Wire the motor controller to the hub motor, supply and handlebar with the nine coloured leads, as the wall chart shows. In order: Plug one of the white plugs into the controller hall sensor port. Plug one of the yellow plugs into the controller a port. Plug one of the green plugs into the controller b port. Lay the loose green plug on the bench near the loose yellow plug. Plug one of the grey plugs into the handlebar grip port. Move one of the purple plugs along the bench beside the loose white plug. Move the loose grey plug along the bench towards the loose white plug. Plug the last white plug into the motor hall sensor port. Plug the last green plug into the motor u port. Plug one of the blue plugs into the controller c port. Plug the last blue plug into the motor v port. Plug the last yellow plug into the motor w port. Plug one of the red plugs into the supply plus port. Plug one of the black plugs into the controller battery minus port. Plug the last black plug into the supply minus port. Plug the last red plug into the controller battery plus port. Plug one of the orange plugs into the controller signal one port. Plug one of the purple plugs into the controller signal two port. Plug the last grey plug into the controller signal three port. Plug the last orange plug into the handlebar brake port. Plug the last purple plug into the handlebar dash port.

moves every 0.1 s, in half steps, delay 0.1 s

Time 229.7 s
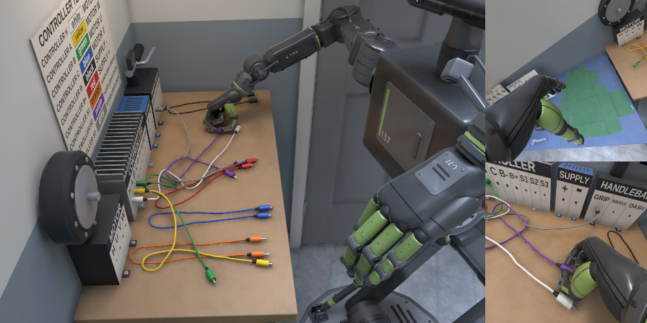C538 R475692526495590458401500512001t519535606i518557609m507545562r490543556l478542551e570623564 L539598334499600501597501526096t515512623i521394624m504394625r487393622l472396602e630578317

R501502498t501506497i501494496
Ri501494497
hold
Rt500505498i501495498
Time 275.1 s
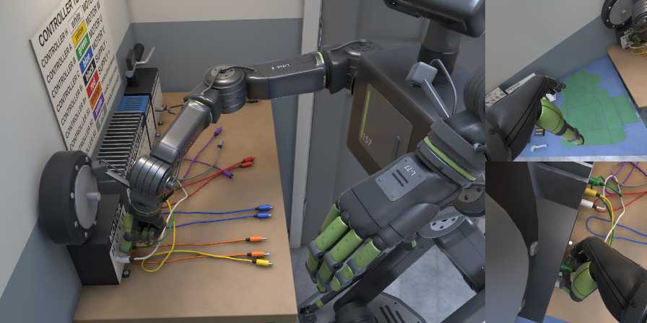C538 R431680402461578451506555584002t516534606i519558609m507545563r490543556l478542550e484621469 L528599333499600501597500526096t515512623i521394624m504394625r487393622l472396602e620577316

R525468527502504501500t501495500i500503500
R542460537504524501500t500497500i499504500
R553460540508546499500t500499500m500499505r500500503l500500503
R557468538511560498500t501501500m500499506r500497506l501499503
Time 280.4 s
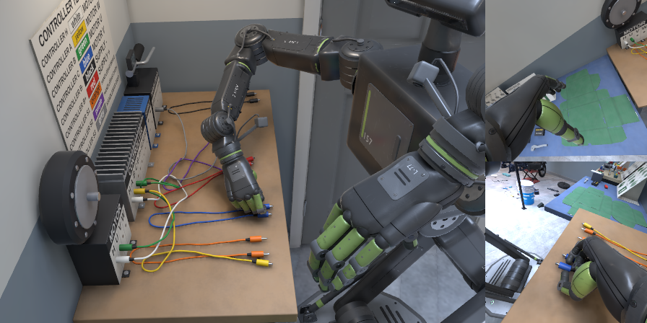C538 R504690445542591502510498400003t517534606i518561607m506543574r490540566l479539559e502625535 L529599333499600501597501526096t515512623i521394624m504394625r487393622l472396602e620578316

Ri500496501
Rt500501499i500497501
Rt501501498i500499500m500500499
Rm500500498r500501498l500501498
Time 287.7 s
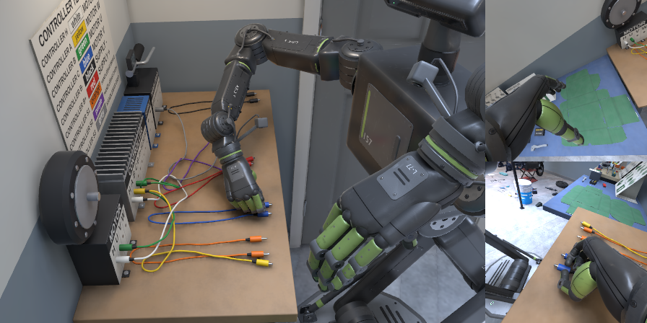C538 R504691445542591502508498400001t518534606i520555604m507543571r490540563l479540556e502625535 L529599333499600501597501526096t515512623i521394624m504394625r487393622l472396602e620578316

R502500501500500500500t500501500
R502498501t500498500i500502500
Rt500496501i500504500
R500492500t500493501i499507500m500500501r500500501l500500501
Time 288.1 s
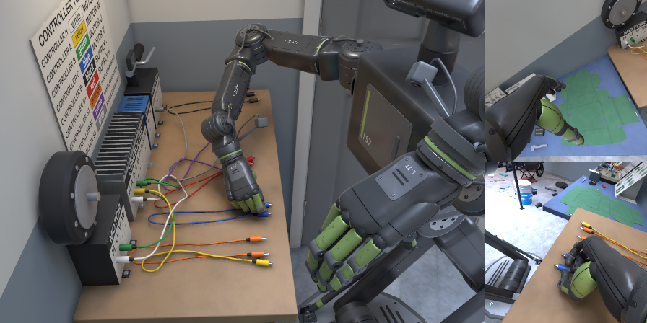C538 R504691445542591501507498400002t518533606i520557605m507543571r490540562l479540556e502625536 L529599333499600501597500526096t515512623i521394624m504394625r487393622l472396602e620578316

R500484500t499493500i498511502m500500502r500500502l500500502
R502476501m500500503
R502474501i498505502r500500502
R502480501l500500501
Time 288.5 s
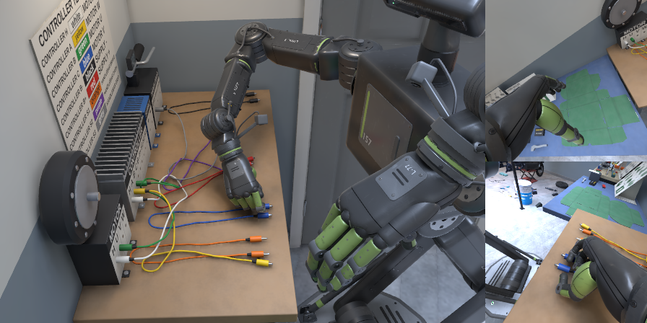C538 R504687445542591502508498400015t518526606i518568606m506543573r490540564l479540558e503623536 L529599333499600501597500526096t515512623i521394624m504394625r487393622l472396602e620578316

Rm500500501
Rr500500501
Rl500499501
R500496500t500505500i500496500
R499482502
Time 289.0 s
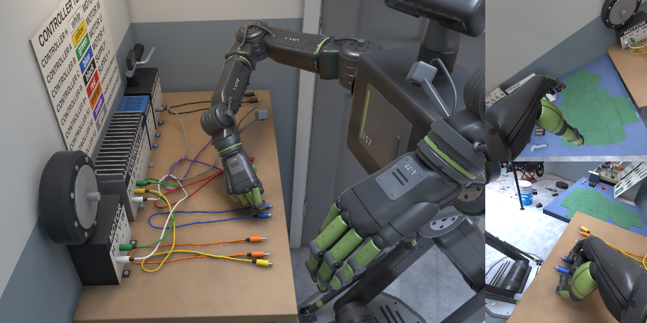C538 R504685445542591502508498400014t517526606i517568607m506543574r490540566l478539559e503623537 L529599333499600501597500526096t515512623i521394624m504394625r487393622l472396602e620578316

R497466500500500503500i500496500
R494460498500500517500t500502500i500497500
R488464496498498530500
R485476494497498539500t500500499i500498499
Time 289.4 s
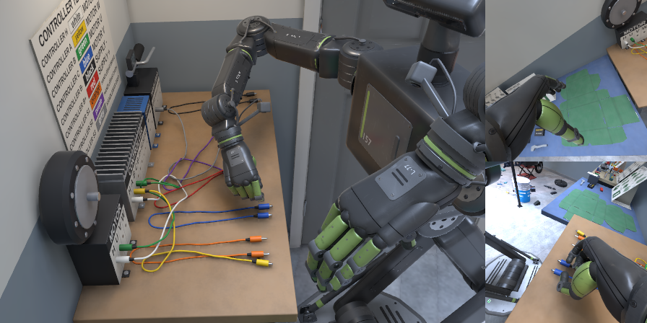C538 R502678445531595501508499400007t517531606i518563607m507543574r490540566l478539560e504619538 L529599333499600501597500526096t515512623i521394624m504394625r487393622l472396602e620578316

R483494493498498540500t500501500i500499500
R485512494499498529500t500502499i500496499m500500499r500500499l501500499
R488522496498500516500t500499501i500501501m499500500r499500500l501500500
R494516498t500500501i500501501
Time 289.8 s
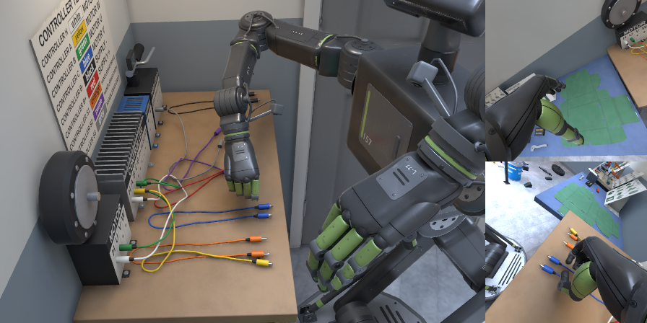C538 R498680443509600501509500400005t517532606i518561607m506543574r490540566l479539559e504617538 L529599333499600501597500526096t515512623i521394624m504394625r487393622l472396602e620578316

Rt500499501m500500501r500500501
hold
hold
R517510504t500499500i500501500e502496501
R533522506
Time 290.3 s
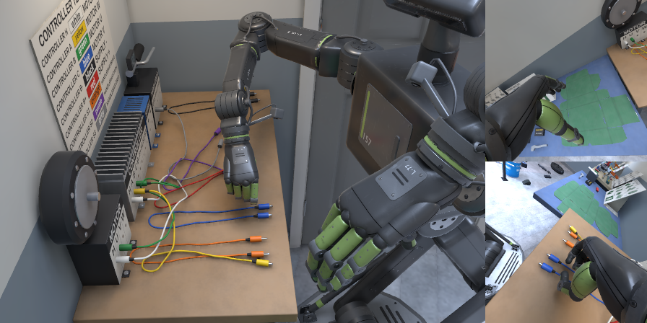C538 R498681443509600500509500400007t517531607i518563608m506543574r490540566l479539560e504617539 L529599333499600501597500526096t515512623i521394624m504394625r487393622l472396602e620578316

R541526507
R539526508
R524528507
R508528503
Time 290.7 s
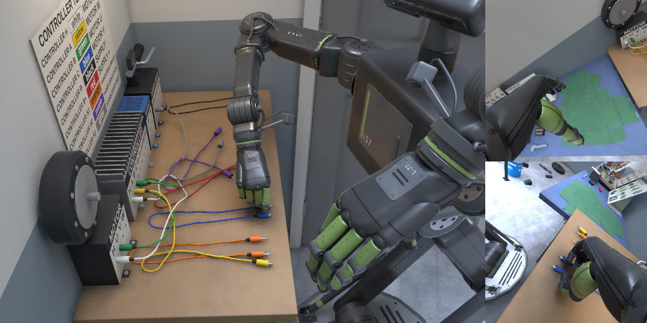C538 R506687444509600501509500400008t517530607i518564608m506543574r490540566l479539560e506620540 L529599333499600501597500526096t515512623i521394624m504394625r487393622l472396602e620578316

R500522500
R499514502
R498508506
R499508509i499501501
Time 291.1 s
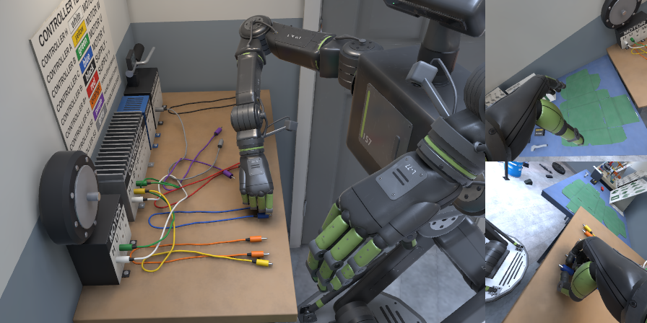C538 R506690444509600500509499400008t517530607i518563607m506543574r490540566l479539560e506621540 L529599333499600501597500526096t515512623i521394624m504394625r487393622l472396602e620578316

R499510512
R499510512
hold
hold
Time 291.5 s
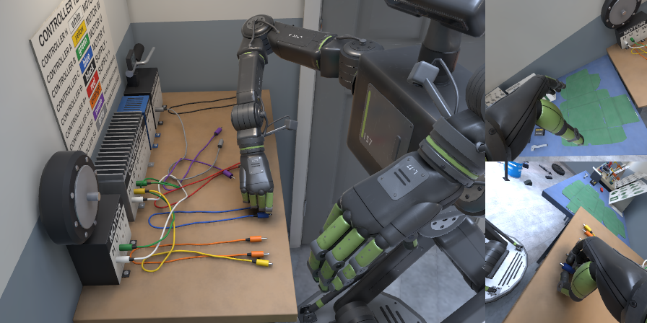C538 R506690446508600499509498400008t517530607i518564607m506543574r490540566l479539560e507621541 L529599333499600501597501526096t515512623i521394624m504394625r487393622l472396602e620578316

Ri500499501
hold
Ri500499501
Rt500505500i500495501
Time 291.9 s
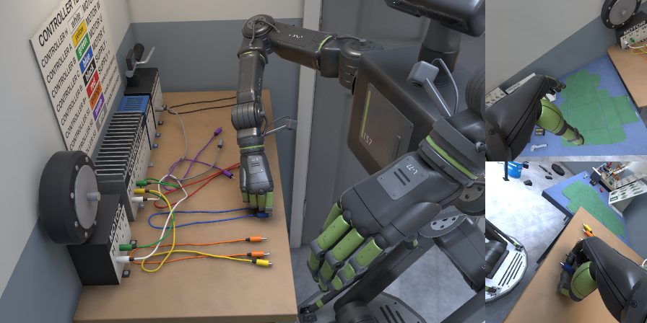C538 R506690446508600499509498400008t517530607i518563607m506543574r490540566l479539560e507621541 L529599333499600501597501526096t515512623i521394624m504394625r487393622l472396602e620578316

R498512503
R499514502i500496501
R499514502i500497501
Rt500499499i500500501
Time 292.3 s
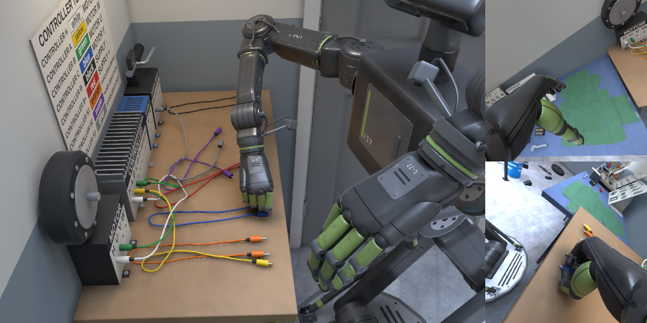C538 R506690445508600498509498400001t517534607i519558607m506543574r490540566l479539560e507621541 L529598333499600501597501526096t515512623i521394624m504394625r487393622l472396602e620578316

Rt500501497i500499499m500500498r500500498l500500499
R499516504t500503497i500498499m500500497r500500497l500500498
Ri500498500
Rm500500498r500501498l500501498
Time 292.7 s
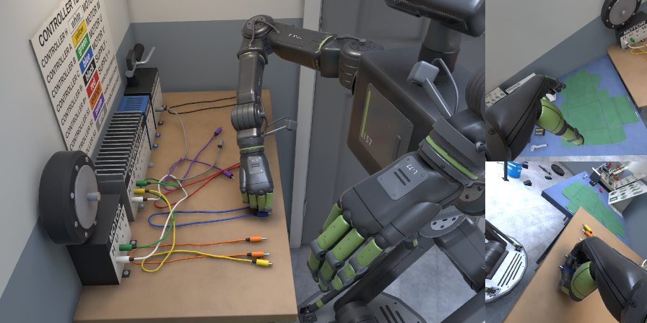C538 R506691445508600498509498400000t517535605i519555604m506543572r490540564l479539558e507621541 L529599333499600501597501526096t515512623i521394624m504394625r487393622l472396602e620578316

Rm500500498r500501498
Rt500502500i499501503
hold
R499512504
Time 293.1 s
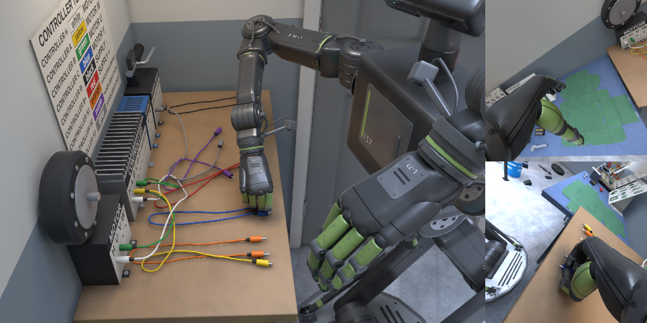C538 R506691445508600499509498400000t517536605i520552603m507543570r490541562l478540557e507621541 L529598333499600501597501526096t515512623i521394624m504394625r487393622l472396602e620578316

R495508504
R491504506t501503499i500501503
R486508512t501504499i500500503l500500499
R486512517m500501499r500500499
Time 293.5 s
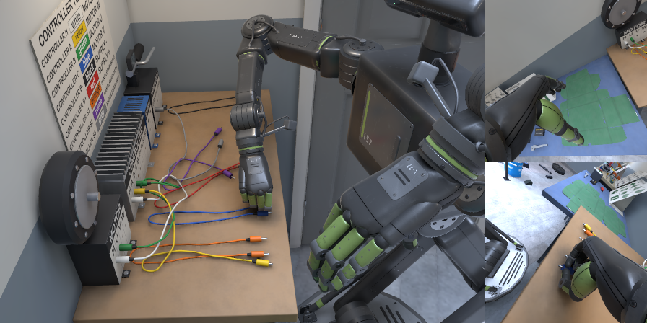C538 R505691446509600500509499400000t518537605i520552604m507543570r490541562l478540557e507621541 L529599333499600501597501526096t515512623i521394624m504394625r487393622l472396602e620578316

R491512516i499501503
R495512511
Rt500503499i499501504
Rt500504498i499500503l501500499
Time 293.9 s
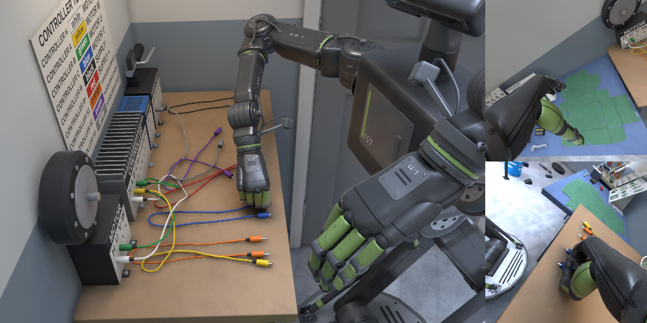C538 R504691448508600500509499400000t518537605i520550602m507544569r490541561l478540556e508621542 L529598333499600501597501526096t515512623i521394624m504394625r487393622l472396602e620578316

Rm500500499r500500499
Rt501505498i500499503
R499500502500500500500t501506498m500500498r500501498l500501499
Ri500498502
Rt500508497i500497500l500501499
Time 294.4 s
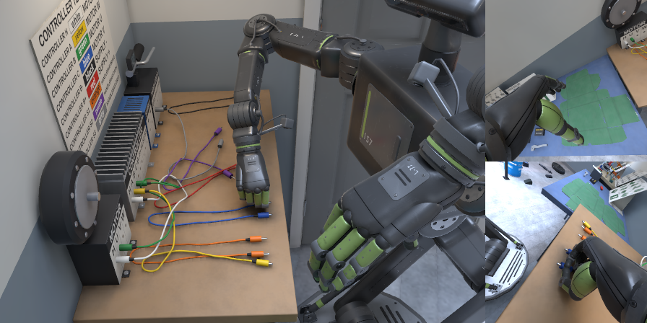C538 R504690447509600500509499400000t518538605i520550604m507544567r490541560l479541554e508621542 L529599333499600501597501526096t515512623i521394624m504394625r487393622l472396602e620578316

Rt500508496i500496499m500500499r499500499l500500499
Rt501509496i501495499m500500499r499500499l500500499
Rt501508496m500501498r500501498l500500498
R500500500500500500500t500503498i500499501m500500497r500501497l500501498
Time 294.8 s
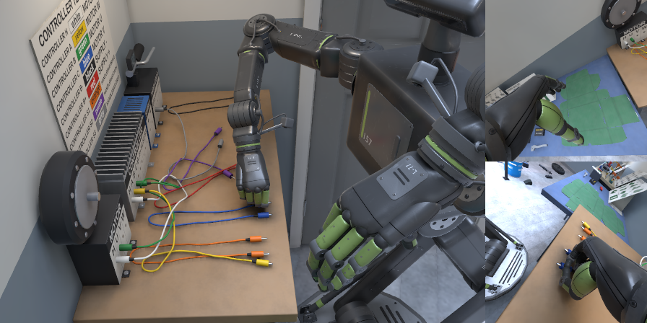C538 R504690447508600499509499400000t518539605i521550605m507544566r490542559l478541553e508621542 L529599333499600501597501526096t515512623i521394624m504394625r487393622l472396602e620578316

R502500501t499500500i498502502m500501497r500501498
Rm500500501r500500501l501500500
Rt500501500m500500503r500499502l501499502
Rr500499503
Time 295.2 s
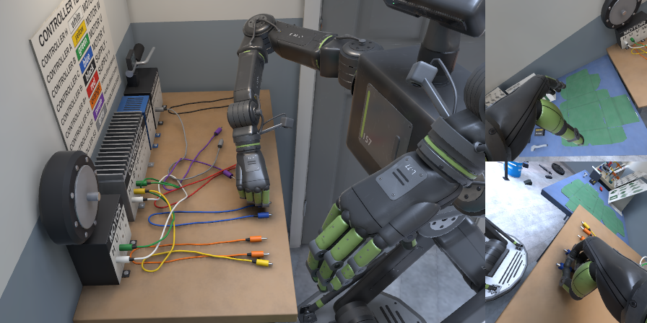C538 R504690447509600499509499400000t517538606i520551605m507545564r490542557l478541552e508621542 L529599333499600501597500526096t515512623i521394624m504394625r487393622l472396602e620578316

R500500500m500499502l500499502
Ri500500501m500499502
Rt501502499r500500501
hold
